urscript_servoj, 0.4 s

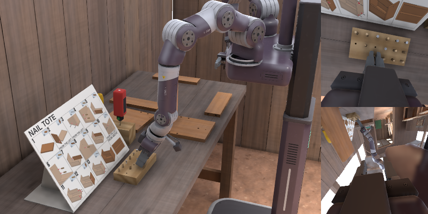R joints 47 53 53 93 -135 -75 165, 206 -119 995, 0 100 -1, -100 0 -2, 49. L joints 56 63 28 85 -63 -23 6, 351 481 811, 42 0 -91, -2 -100 -1, 8. Torso joints 825. Base. Camera -204 1730 1663, 33 -85 -42, -93 -36 0
servoj([0.8124, 0.9327, 0.9308, 1.6194, -2.3518, -1.3171, 2.8795]) # right
rq_move(121) # right
servoj([0.9807, 1.1018, 0.4940, 1.4822, -1.1045, -0.4074, 0.1130]) # left
rq_move(232) # left
set_torso([0.825])
set_base([0.000, 0.000, 0.0000])

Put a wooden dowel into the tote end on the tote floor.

servoj([0.9813, 1.0923, 0.4930, 1.4915, -1.1080, -0.4063, 0.1162]) # left
rq_move(255) # left
